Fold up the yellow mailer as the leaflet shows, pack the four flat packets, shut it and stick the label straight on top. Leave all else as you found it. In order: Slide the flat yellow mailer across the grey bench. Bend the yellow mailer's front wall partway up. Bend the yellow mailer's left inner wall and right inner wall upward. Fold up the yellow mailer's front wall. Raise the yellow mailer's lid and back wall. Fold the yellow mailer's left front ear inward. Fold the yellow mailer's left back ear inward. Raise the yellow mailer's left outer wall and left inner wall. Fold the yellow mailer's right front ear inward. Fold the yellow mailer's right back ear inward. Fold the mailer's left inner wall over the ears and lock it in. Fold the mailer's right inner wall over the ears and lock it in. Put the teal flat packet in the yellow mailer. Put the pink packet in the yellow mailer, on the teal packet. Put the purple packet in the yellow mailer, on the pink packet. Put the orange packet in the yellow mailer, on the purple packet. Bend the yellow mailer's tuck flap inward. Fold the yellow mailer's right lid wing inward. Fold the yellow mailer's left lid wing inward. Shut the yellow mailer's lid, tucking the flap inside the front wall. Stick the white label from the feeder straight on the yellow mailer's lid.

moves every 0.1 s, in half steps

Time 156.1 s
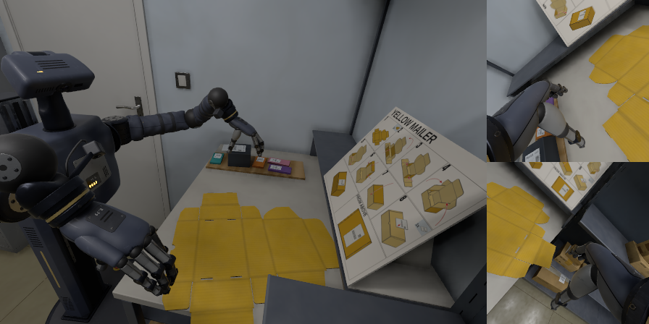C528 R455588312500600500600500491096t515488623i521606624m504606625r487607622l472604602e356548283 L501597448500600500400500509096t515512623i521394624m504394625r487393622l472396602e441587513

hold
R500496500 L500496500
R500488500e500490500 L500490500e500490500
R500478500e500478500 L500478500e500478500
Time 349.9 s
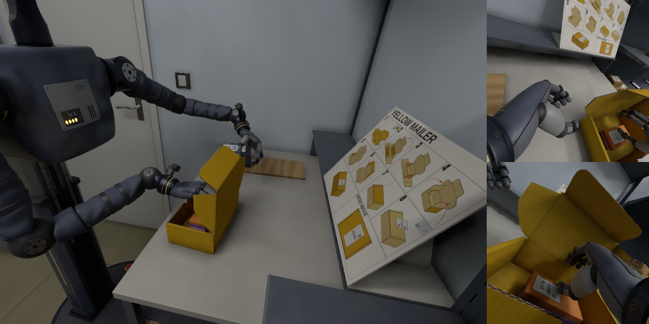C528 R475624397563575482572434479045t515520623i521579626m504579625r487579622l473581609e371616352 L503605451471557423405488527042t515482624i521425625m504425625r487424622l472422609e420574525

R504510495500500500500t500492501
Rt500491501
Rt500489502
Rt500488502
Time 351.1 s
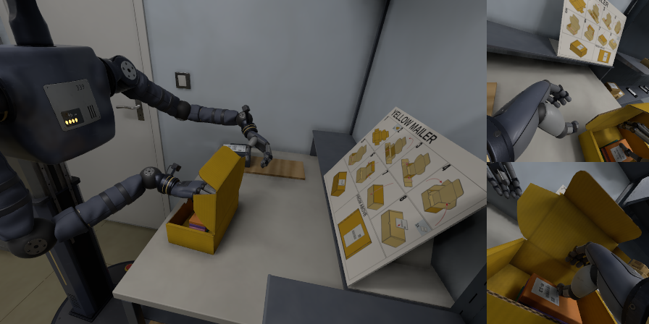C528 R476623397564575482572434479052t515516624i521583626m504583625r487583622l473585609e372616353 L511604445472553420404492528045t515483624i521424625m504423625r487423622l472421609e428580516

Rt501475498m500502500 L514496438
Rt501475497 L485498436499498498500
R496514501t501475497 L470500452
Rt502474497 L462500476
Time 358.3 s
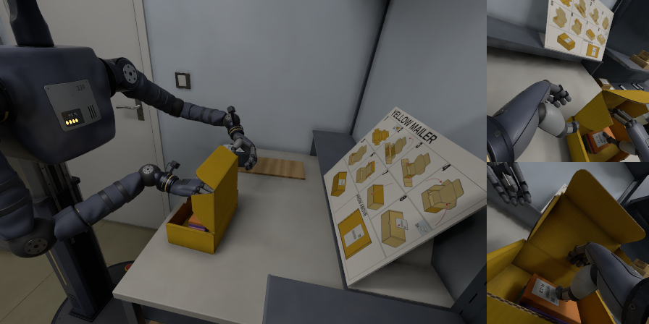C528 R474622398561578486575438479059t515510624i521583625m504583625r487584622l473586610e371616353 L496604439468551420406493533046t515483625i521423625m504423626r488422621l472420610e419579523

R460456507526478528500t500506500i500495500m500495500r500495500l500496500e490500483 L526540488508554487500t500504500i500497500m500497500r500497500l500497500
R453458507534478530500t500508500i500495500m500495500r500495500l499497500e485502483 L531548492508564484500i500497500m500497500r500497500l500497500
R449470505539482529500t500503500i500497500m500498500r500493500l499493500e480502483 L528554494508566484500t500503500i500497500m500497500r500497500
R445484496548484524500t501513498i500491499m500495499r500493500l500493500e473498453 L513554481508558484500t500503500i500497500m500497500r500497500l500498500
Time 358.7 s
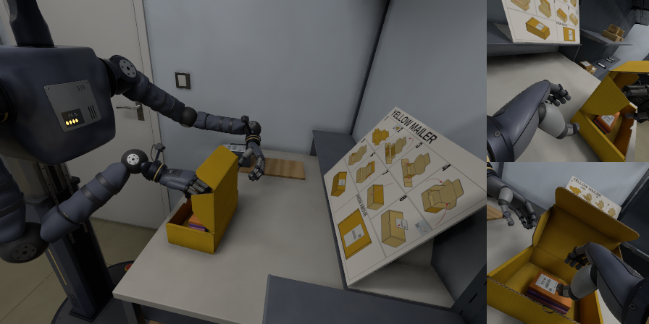C528 R464615400543589514589460479047t515515625i521577625m504577625r487577622l472579610e367616349 L502615438443559443429499571053t515487625i521419625m504419626r488418621l472416610e437584505

R441492484558488522500t500504500i500495500m500495500r500495500l500497500e471492410 L494554462511550485500t500504500i500497500m500497500r500497500l500497500
R445494469559492519500t500504500i500495500r500496500l500496500e462488401 L476556441513542483500
R455492456555494517500t499502501i500497501m500496501 L466552430510532483500
R465486429546496516500t500501500i500499500m500499500l500497500 L465538449506520491500
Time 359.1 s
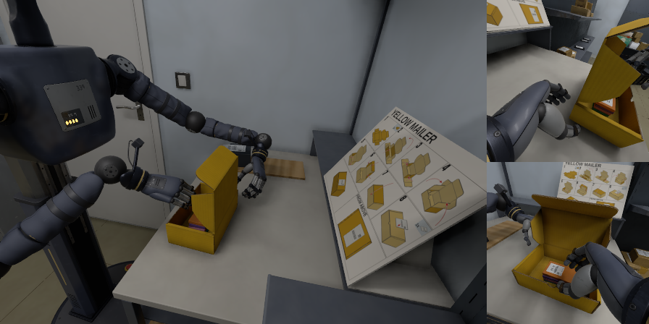C528 R452613396528580553595484474035t515522624i521570625m504572625r487570622l472573610e359614330 L497627427436569468455500590059t515491625i521416625m504416626r488416621l472413610e446585490

R471476400538498514500t501509498i500495499m500497499 L470520472502508496500
R471466380528498511500t500502500i500499500m500498500e451430360 L481508487
R473458376522498509500t500499500i500501500m500499500r500501500 L488504494
R489442401512496506500
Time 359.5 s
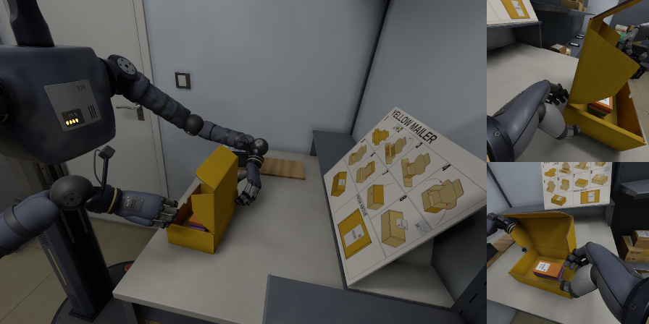C528 R446605372521569570596498473029t515525624i521568625m504570625r487570622l472572610e348600302 L493630423436571471459500591060t515491625i521416625m504416626r488415621l472413610e444587490

R511428435t500495500i500505500m500504500r500504500l500503500
R540414456497492502500r500503500
R562404462492486503500t500496500i500504500m500504500r500504500l500505500
R571402465488482504500t500496500i500504500m500504500r500504500l500504500
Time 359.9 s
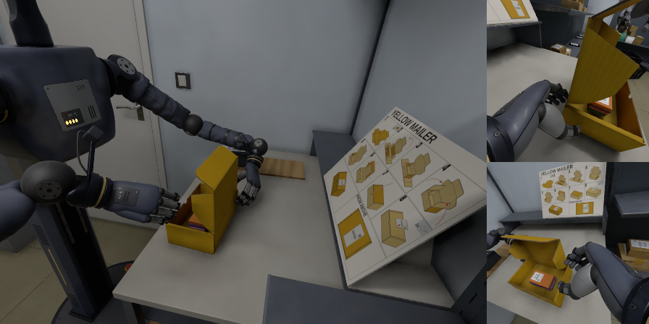C528 R451590361516569571597500478038t515521624i521573625m504573625r487574622l472575610e361588289 L492630423436571471459500591060t515491625i521415625m504416626r488415621l472413610e444587490

R569410476484482502500t500496500i500504500m500504500r500504500l500504500
R562418507474484499500t500495500i500504500m500504500r500504500l500504500
R557428537463484497500i500503500m500503500r500503500l500504500
R559442566455486496500t500497500i500503500m500503500r500503500
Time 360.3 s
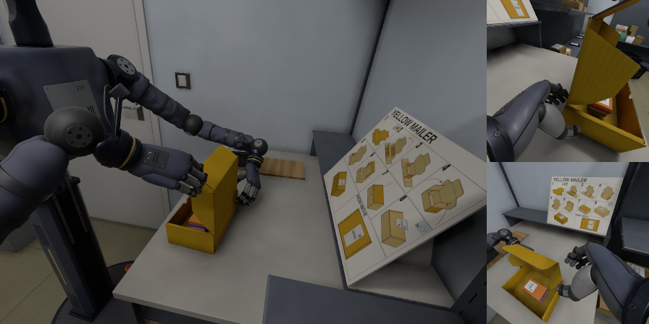C528 R465571359507580560600498491047t515516624i521578625m504578625r487579622l472581610e391578289 L493630423436571471459500591060t515491625i521415625m504416626r488415621l472413610e444587490

R560458588450486497500
R563484605452488496500
R566506617456488498500
R569522631460490500500
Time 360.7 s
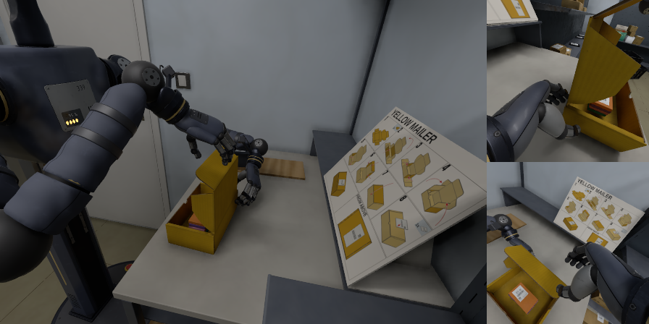C528 R478566378504596529600495502052t515514624i521580625m504580625r487581622l472582610e422565308 L493630423436571471459500591060t515491625i521415625m504416626r488415621l472413610e444587490

R569530638463490497500
R560532625470492497500
R545526596478494497500
R525516551488498497500
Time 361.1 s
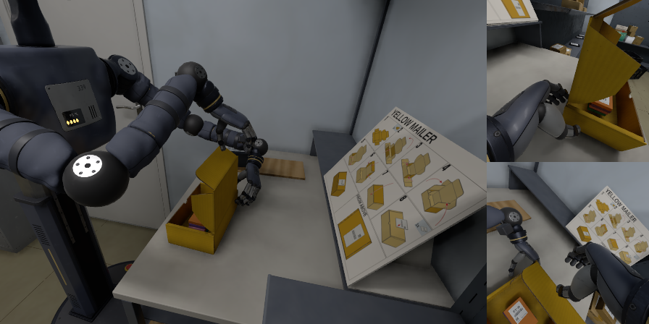C528 R492572404502600504599497510052t515514624i521580625m504580625r487581622l472582610e436557334 L493630423436571471459500591060t515491625i521415625m504416626r488415621l472413610e444587490

hold
hold
hold
hold
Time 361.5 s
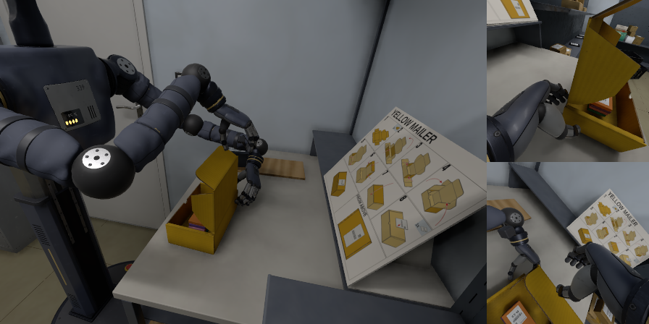C528 R494573407504600500599496511052t515514624i521580625m504580625r487581622l472582610e437556336 L493630423436571471459500591060t515491625i521415625m504416626r488415621l472413610e444587490

R500500503
hold
hold
L497498500
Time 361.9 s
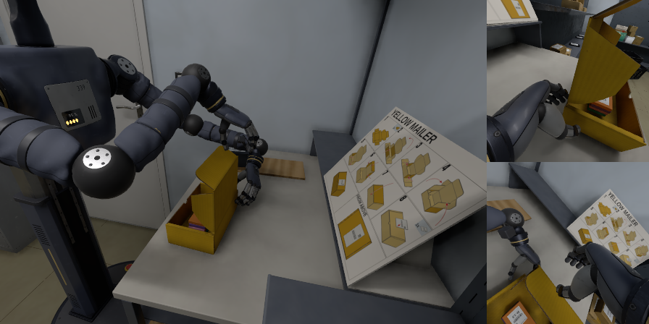C528 R494573408504600500599496511052t515514624i521580625m504580625r487581622l472582610e437556336 L493630423436571471459500591060t515491625i521415625m504416626r488415621l472413610e444587490

hold
hold
hold
R475514513500498503500
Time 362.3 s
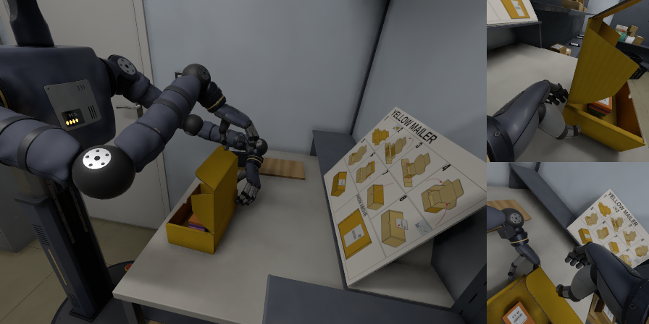C528 R494573408504600500599496511052t515514624i521580625m504580625r487581622l472582610e437557336 L492630423436571470459500591060t515491625i521415625m504416626r488415621l472413610e444587491

R452530526499498506500e496518508
R440538529e495522506 Li500501500
R437538526
R438538521500502497500
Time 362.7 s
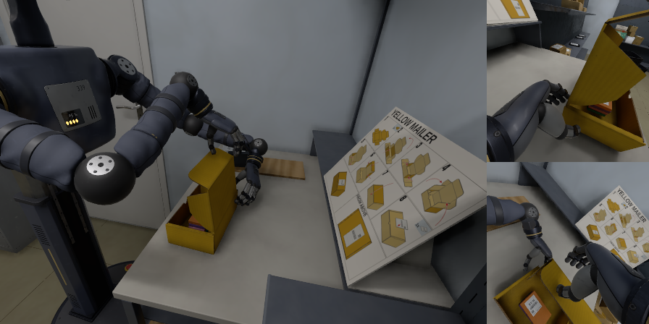C528 R482581413502600500599498512052t515514624i521580625m504580625r487581622l472582610e436561337 L492630423436571471459500591060t515491625i521416625m504416626r488415621l472413610e444587491

R442538515501500494500
R451536511502500489500t501499501
R462534508501500484500t501498501
R468534506502500479500
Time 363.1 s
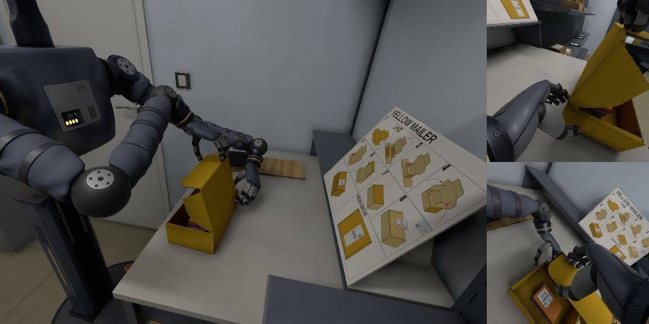C528 R471587416511599501599489511052t515513625i521579625m504580624r487581622l472582610e433568336 L492629423436571471459500591060t515491625i521416625m504416626r488415621l472413610e444587491

R472536506502500476500
R477538502503500473500t500501500i500502500
R481540501503500473500m500503502e484522485
R484544499503502473500m500504503
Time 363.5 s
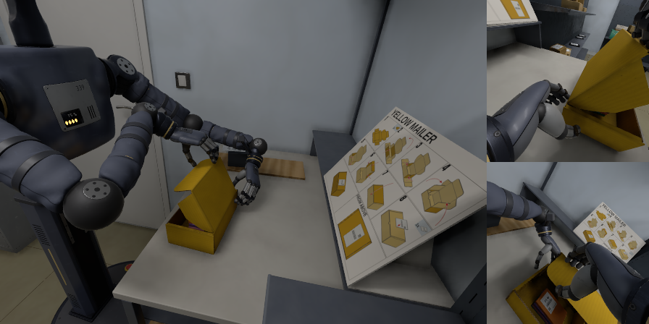C528 R466592418533594504594467511052t515513625i521580625m504577623r487581622l472582610e430573334 L492629423436571470458500591060t515491625i521416625m504416626r488415621l472413610e444587491

R488546497503502473500
R492552496502500476500m499506504
R496556495502500476500
R500556493503502483500i500499500m499508505
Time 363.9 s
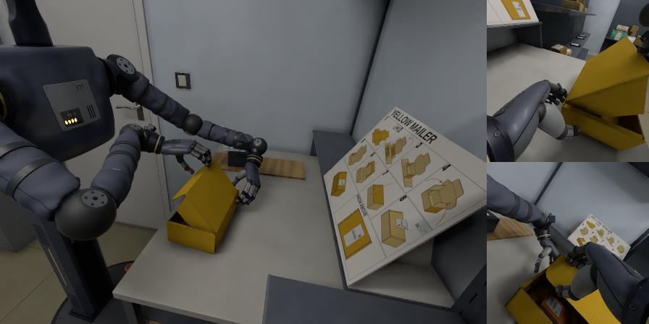C528 R462599419553584507584446510051t515513625i521581625m505576623r487581622l472582610e426579332 L493629423436571470458501591062t515491625i519412625m504416626r488415621l472413610e444587491

R506552491501502492500m498509505e487516492 Li502505501
R515550489m498510505e492508493 Li503508501
R519546489m498511505 Li504511501
R523544488498504507500m498514505 Li505515501
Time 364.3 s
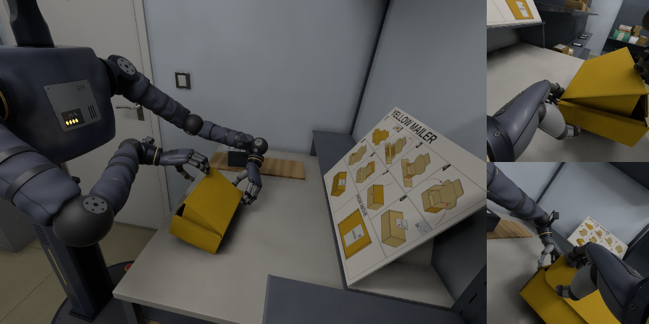C528 R462606419558581508580441510048t515513625i521580625m505573623r487581622l472582610e424582332 L494630423437571469456500590066t515491625i516405624m504415626r488415621l472413610e444587491

R525540487497504510500m498517505 Li506518501
R526536488498502514500m498523506 Li507522501
R529532489497502520500m498527507 Li508524501m501502499
R529530489496502525500m498529508 Li508527501
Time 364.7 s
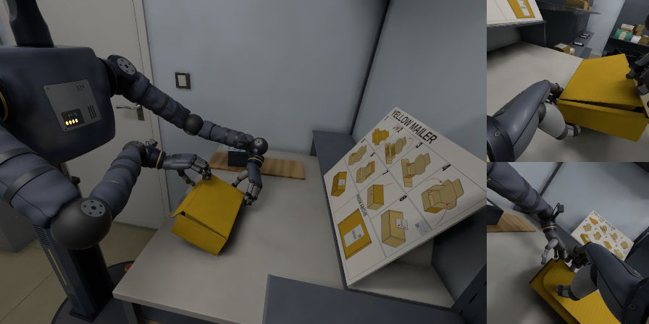C528 R463610419551585507585448510043t515513625i521580625m504561619r487581622l472582610e423582332 L494630423437572469455499589067t515491625i515404624m503414626r488415621l472413610e444587491

R532532489496502528500m498533509e505488494 Li509529500
R532532489497502522500m498538509e506488495 Li509531500m502502500
R530528490497502517500m498540506 Lm501502500
R510512497499500513500t499507499m501498498 Li502506499m500500501
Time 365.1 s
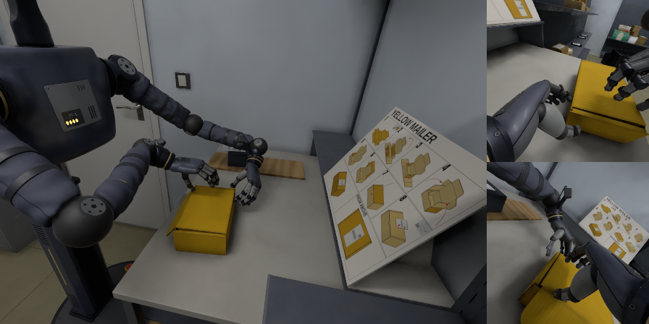C528 R465616418537593504592463510070t517504625i521580625m502596627r487581622l472582610e424581332 L493630423436571470457500590055t515491625i523426625m505417625r488415621l472413610e444587491

R504508499498500511500t498512499m502486498 Li502502500
R500508500497500510500t497514499m502485498 Li502499500
R498506501497500510500t497515499m501492499 Li502497501
R497506502498500511500t498515499m500497500 Li501497501
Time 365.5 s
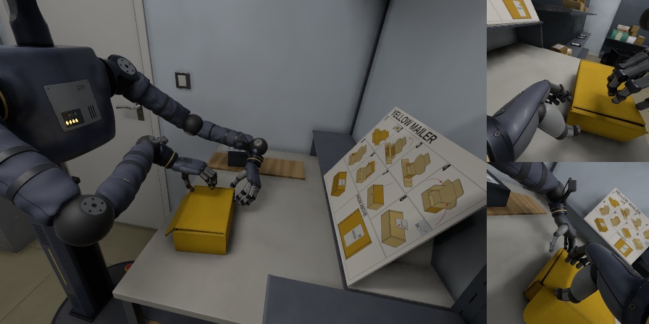C528 R464617418528596503595472511058t515508624i521580625m504582625r487581622l472582610e424581332 L493630423436571470458500591056t515491625i524424625m504416626r488415621l472413610e444587491

R494504502498500514500t499514499 Li500496500
R491504504497500517500 Li500496500
R489504505498500521500t501509500 Li500496500
R488506507497500527500t502505500 Li499496500
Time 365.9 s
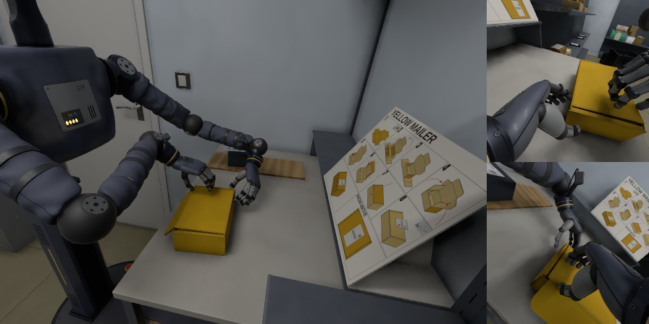C528 R461619419515599502598485511045t513521623i521580625m504581625r487581622l472582610e425581334 L492629423436571470458500591059t515491625i524419626m504416626r488415621l472413610e444587491

R488508507496500532500t502501501e509492516
R489510505496500532500t502497501 Li498498500
R491508504497500527500t501494501 Li498499500
R492508503497498517500t500493500
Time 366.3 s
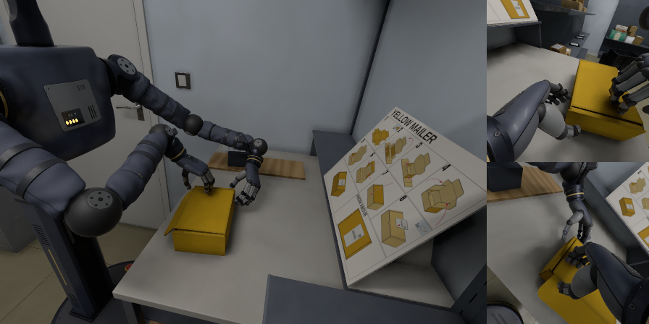C528 R459620420495600500599505511046t515521624i521580625m504582625r487581622l472582610e426580337 L492630423436571471459500591060t515491625i522416626m504416626r488415621l472413610e444587491

Rt500494500m500498500
R494510502
Rm500497500
hold
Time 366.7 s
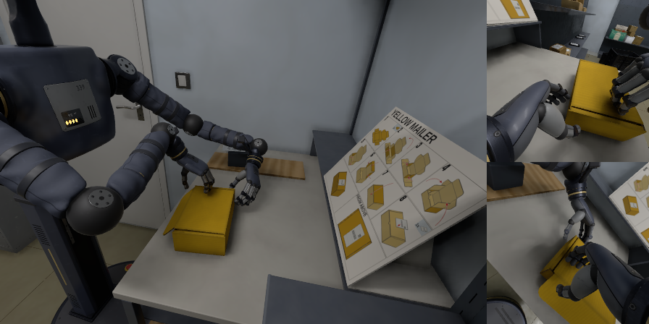C528 R458619420492600499599508511053t515514624i520582625m504581625r487581622l472582610e426580338 L492630423436571471459500591060t515491625i521416626m504416626r488415621l472413610e444587491

Rm501498500
R496508501500500503500i501497500
R494496499500500500500i501496501
R493480498499500496500
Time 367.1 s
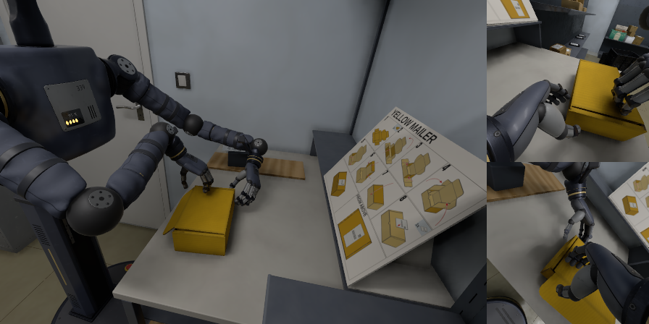C528 R458619420492600499599508511051t515514624i521581625m505579625r487581622l472582610e426580338 L492630423436571471459500591060t515491625i521416626m504416626r488415621l472413610e444587491

R498460497501500492500m500501500
R498448497502500489500m499501500
R501438494500500490500
R506430495500500490500e520468500
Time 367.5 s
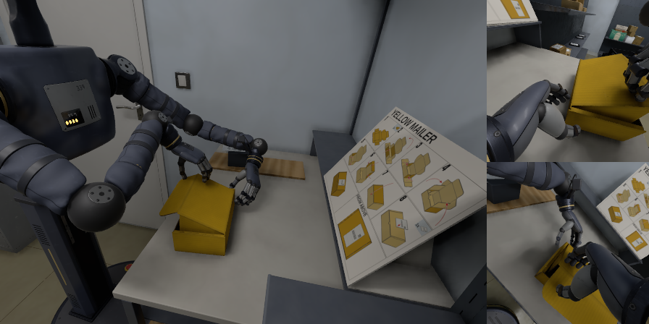C528 R458606419500600500599500511051t515514624i521579626m504580625r487581622l472582610e428577337 L492629423436571471459500591060t515491625i521416626m504416626r488415621l472413610e444587491

R512428496501500492500i500501499e521462502
R516426495
R528426494498500501500e527444503
R538426494498500504500i500501500e535412494
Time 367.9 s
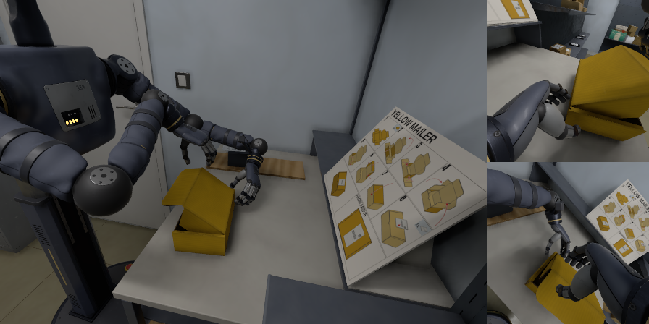C528 R463590418502600500599498511051t515514624i521580625m504580625r487581622l472582610e433567337 L492629423436571471459500591060t515491625i521416626m504416626r488415621l472413610e444587491

R540434493e530412490
R534446492501500504500e517440493
R519470496
R506490498
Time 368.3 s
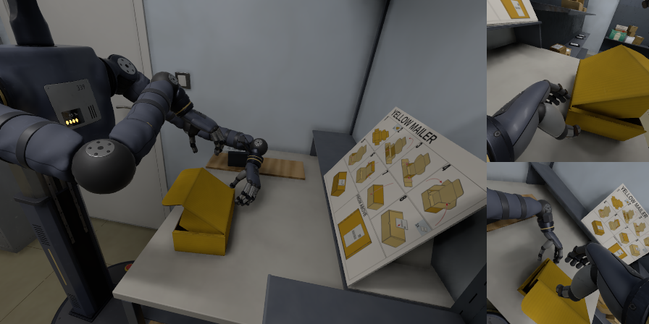C528 R469581417500600500599500511052t515514624i521580625m504580625r487581622l472582610e438554336 L492630423436571471459500591060t515491625i521416626m504416626r488415621l472413610e444587491

hold
hold
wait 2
R481514501500502490500 L497498500
R462530503501504482500 L496498501
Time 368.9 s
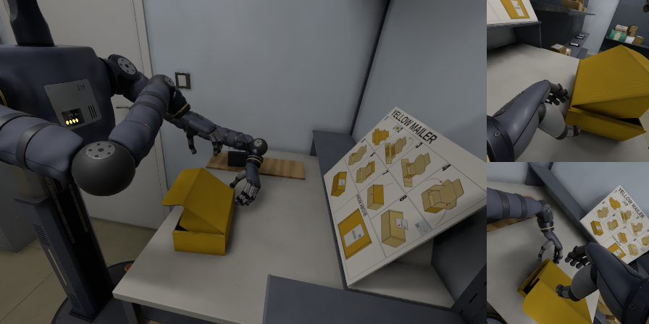C528 R466583417505600500599495510052t515514624i521580625m504580625r487581622l472582610e437555336 L492629423436571471459500591060t515491625i521416626m504416626r488415621l472413610e444587491

R447540502502506476500 L494498502
R442546503501506472500 L494498499
R450546502501504472500 L497498500
R460544502502504476500 L497498500
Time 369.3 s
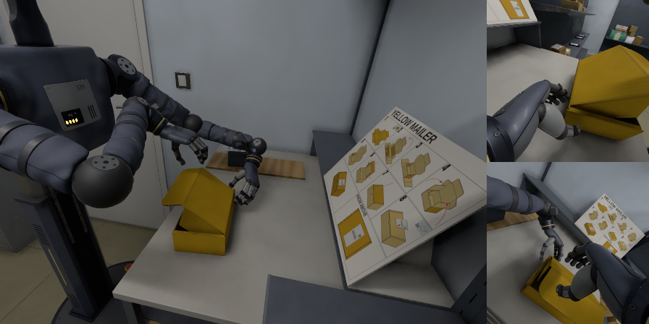C528 R456593418525597501597475506052t515514624i521580625m504580625r487581622l472582610e435562336 L491629423436571471459500591060t515491625i521416626m504416626r488415621l472413610e443587492

R477538502501502482500e496516508
R491532502501500484500
R499526498501500487500
R500524497500500490500
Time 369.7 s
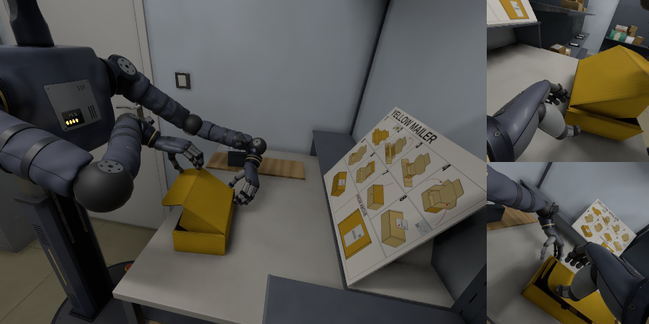C528 R455599418536593502593464505052t515514624i521580625m504580625r487581622l472582610e434565337 L491629423436571470459500591060t515491625i521416626m504416626r488415621l472413610e443587492

R506522498500500493500
R509522498500500493500
R512520499500500493500
R513520498501500492500
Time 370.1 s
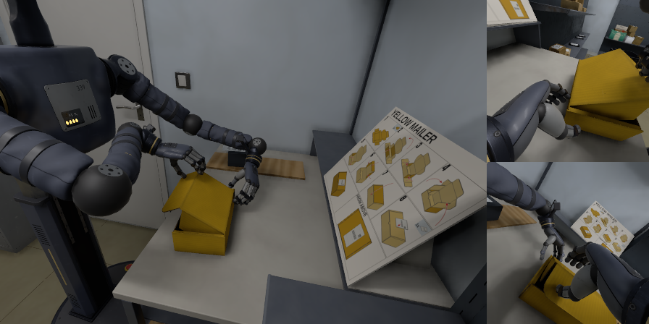C528 R456603418540592502591460505052t515513624i521580625m504580625r487581622l472582610e433567337 L491629423436571470459500591060t515491625i521416626m504416626r488415621l472413610e443587492

R516518498500500490500
R518518497500500490500
R520516497502500489500e500498497
R523514498500500490500
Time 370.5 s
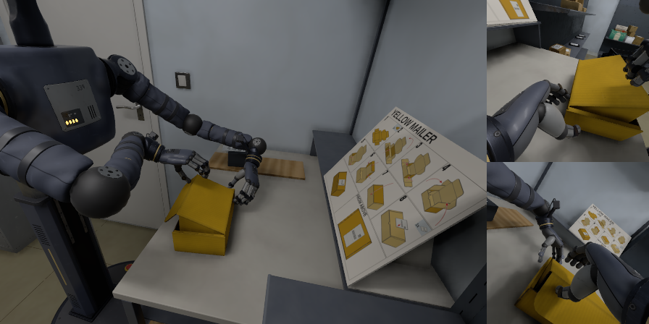C528 R461607417548588503588452505055t515510624i521580625m504580625r487581622l472582610e433567336 L491629423436571470458500591061t515491625i521415625m504416626r488415621l472413610e443587492

R525510497501500492500t499502500
R525510497501500492500t499504500 Li501503500
R522508496t499507500
R519506496499500496500t499509500 Li502506500
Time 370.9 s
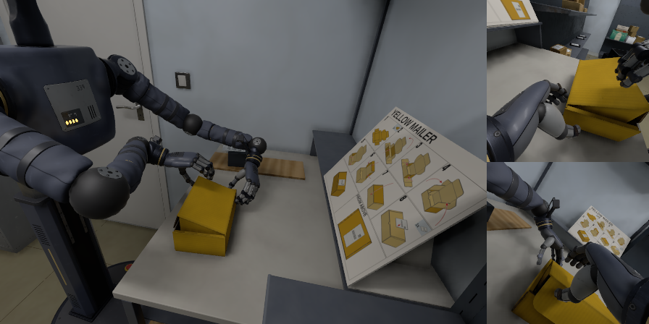C528 R464609417551586503586449505059t515506624i521580625m504580625r487581622l472582610e433568336 L492629423436571470458501591062t515491625i519412625m504416626r488415621l472413610e443587492

R516504495t499512500 Li503507500
R512504496499502496500t499513500 Li503508500
Rt499515500 Li503510500
Rt499517500 L493502500i503512500
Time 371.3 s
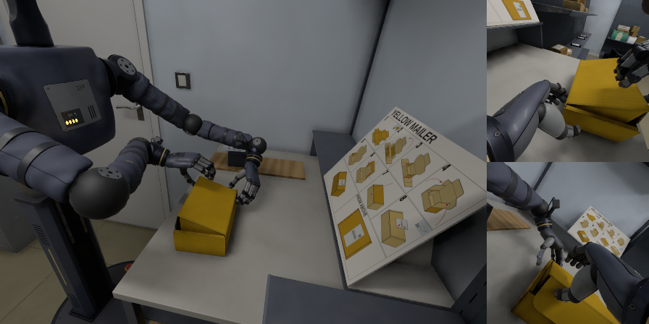C528 R465609417552586503585448505060t515506624i521580625m504580625r487581622l472582610e433568336 L492629423437571470457500590063t515491625i519410625m504416626r488415621l472413610e443587492

Rt499518500 Li504513500
Rt499519499 Li504514500
Rt498519499 Li504515500
R511496495t498520499 Li504516500
R514490495t498520498 Li504517500
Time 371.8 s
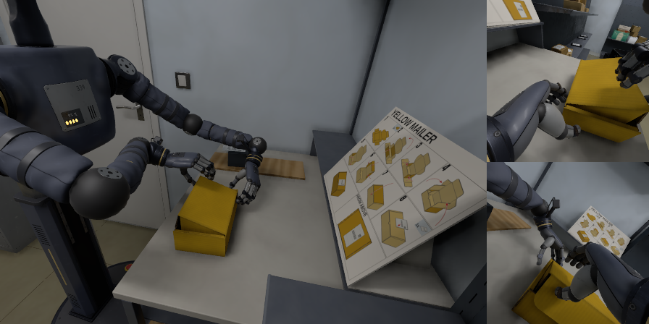C528 R465609417551586503586449505057t516509625i521580625m504580625r487581622l472582610e433568336 L492629423437571469457500590063t515491625i520410625m504416626r488415621l472413610e443587492

R515484494t498520498 Li504519500
R515482494e506482495 Li504520500
R516484495t498519498 Li504520500
R518486494 Li504520499
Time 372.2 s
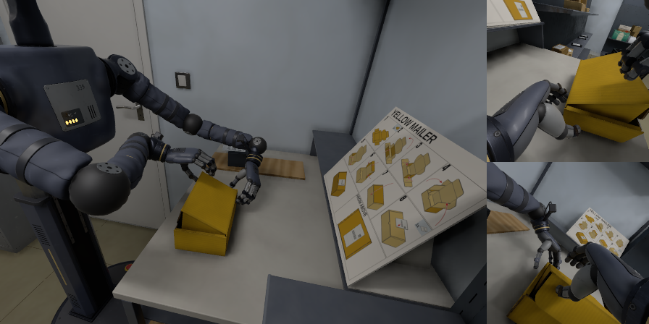C528 R466604417551586503586449505051t515514624i521580625m504580625r487581622l472582610e434565335 L492629423437571469456500590062t515491625i520413625m504416626r488415621l472413610e443587492

R520490493 Li504520499
R521492495t499511498 L490502500i503518498
R521494495t499506499 Li503517498
R516496495t499500500
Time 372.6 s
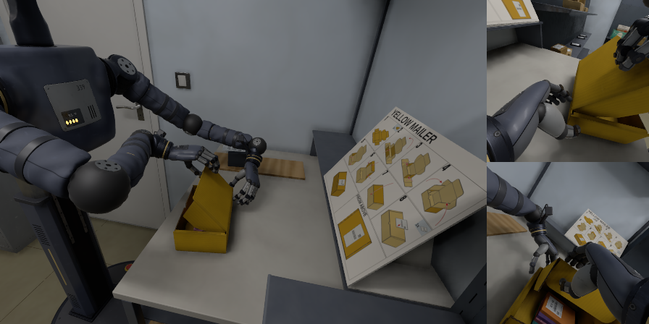C528 R470602417552585503585448505038t514527622i521580625m504580625r487581622l472582610e434563334 L492629423436571470457500590055t515491625i523427625m504416626r488415621l472413610e443587492

R515496497t499496501 Li502504500
R512498496t499493502 Li501501500
R508500497500500500500t500493502 Li500498501
Rt500493501 Li500496501
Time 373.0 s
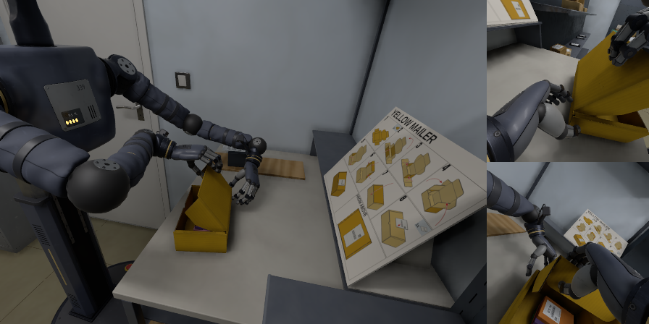C528 R471601416552585503585447505044t514521624i521580625m504580625r487581622l472582610e434562334 L492629423436571470458500591054t515491625i524428625m504416626r488415621l472413610e443587492

R502500499t500494500 Li500494501
Rt500495500 Li500493500
Li499493500
Rt501499500 Li499494500
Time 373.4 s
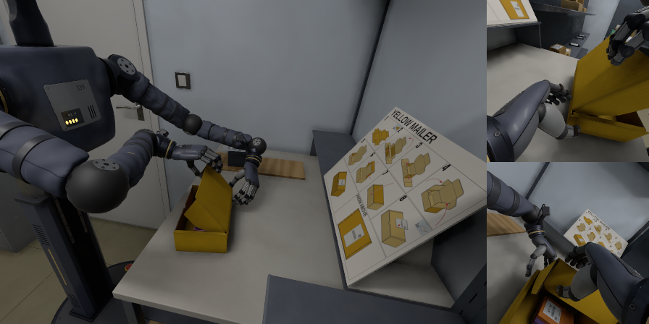C528 R472601416552585503585448505053t514512624i521580625m504580625r487581622l472582610e434562334 L491629423436571470458500591058t515491625i524419625m504416626r488415621l472413610e443587492

Li498496500
Li498497500
Li498498500
Rt500502500
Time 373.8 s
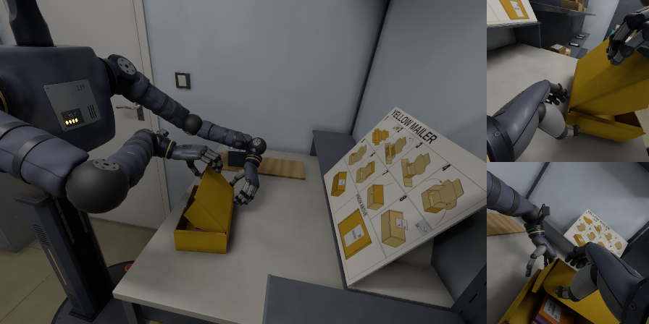C528 R472601416552585503585448505054t515511624i521580625m504580625r487581622l472582610e434562334 L491629423436571470458500591061t515491625i521414626m504416626r488415621l472413610e443587492

Rt500503500
Li500501500
hold
R504506499499500516500t500504500
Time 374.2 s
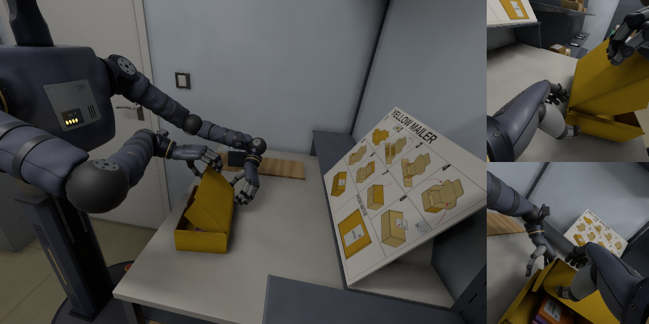C528 R472601416551586503586449505054t515512624i521580625m504580625r487581622l472582610e434562334 L491629423436571470458500591061t515491625i520414625m504416626r488415621l472413610e443587492

R510512500496500542500e504486495 Li500502500
R513518501497500560500e506482498
R510520500497500567500e505488504
R501520502498500548500t499503500e502498503 Li501503500
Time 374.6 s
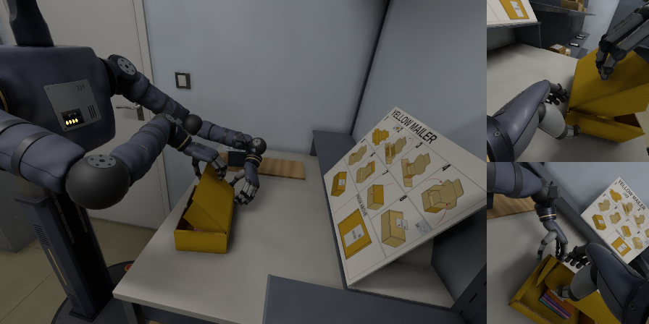C528 R472605416511599500599489505053t516513624i521580625m504580625r487581622l472582610e435560333 L491629423436571470458500591061t515491625i520414625m504416626r488415621l472413610e443587492

R490518503501500514500e498506501
R481518501501500484500t499504500
R477520499502500469500 Li500503500
R477522499503500463500
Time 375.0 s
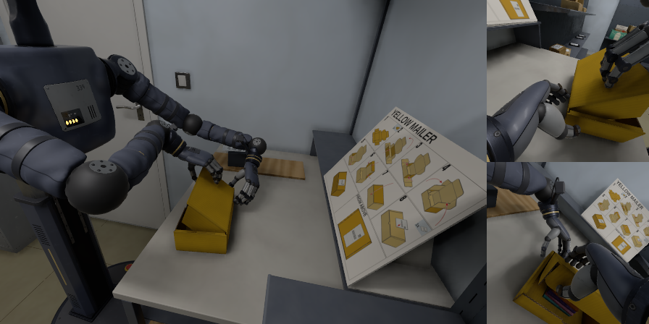C528 R468609416522597501597477505052t515513624i521580625m504580625r487581622l472582610e434563333 L491629423436571470458500591061t515491625i521415625m504416626r488415621l472413610e443587492

R480522500501500464500
R484520499501500472500t500503500
R487520499501500482500e496512505 Li501503500
R493518500
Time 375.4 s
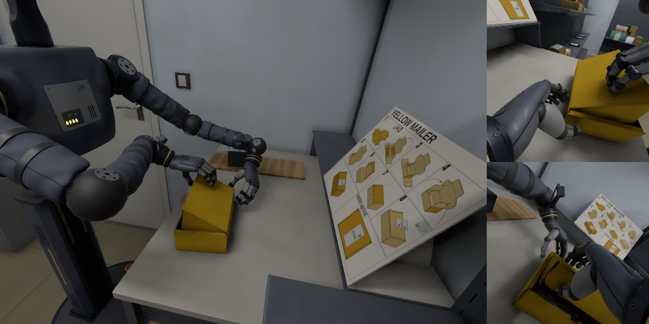C528 R465614416539592502592461505051t515514625i521580625m504580625r487581622l472582610e433567334 L491629423436571470458500591060t515491625i521415625m504416626r488415621l472413610e443587492

R496516501
R497514500500500503500t500502500 Li501504500
R497512500499500506500
R500508500500500510500
